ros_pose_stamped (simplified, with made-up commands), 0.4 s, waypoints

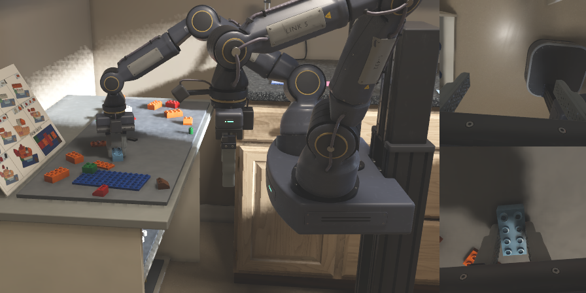R 615 -243 30, 0 0 -100, -97 -23 0, 30. L 301 391 241, 0 0 -100, 0 -100 0, 110. Base. Camera 337 1347 632, -2 -94 -34, -100 2 1
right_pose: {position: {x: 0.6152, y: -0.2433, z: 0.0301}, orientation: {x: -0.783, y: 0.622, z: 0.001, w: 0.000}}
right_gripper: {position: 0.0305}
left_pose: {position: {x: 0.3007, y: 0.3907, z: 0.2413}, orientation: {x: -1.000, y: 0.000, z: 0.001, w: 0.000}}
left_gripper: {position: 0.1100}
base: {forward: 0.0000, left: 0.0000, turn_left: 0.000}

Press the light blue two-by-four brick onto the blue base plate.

right_pose: {position: {x: 0.6129, y: -0.2010, z: 0.0520}, orientation: {x: -0.858, y: 0.513, z: 0.002, w: 0.000}}
right_gripper: {position: 0.0000}
left_pose: {position: {x: 0.3006, y: 0.3907, z: 0.2413}, orientation: {x: -1.000, y: 0.000, z: 0.001, w: 0.001}}
base: {forward: 0.0001, left: 0.0001, turn_left: 0.000}
